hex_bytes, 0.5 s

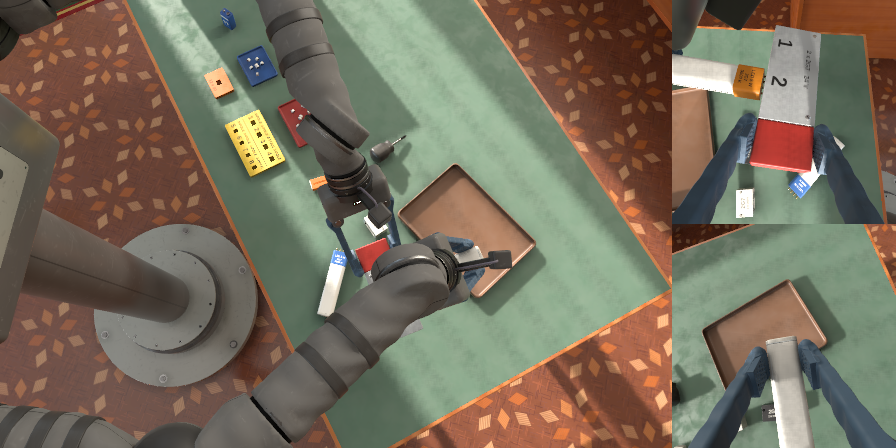R 211 839 160, 50 82 27, 36 9 -93, 30. L 61 843 165, 28 79 -54, -93 7 -37, 54. Camera 1055, -1 97 25, 100 1 0

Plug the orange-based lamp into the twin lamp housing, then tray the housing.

7BA7F37E18007ED80AD717FD7CD7F78468077D4A50
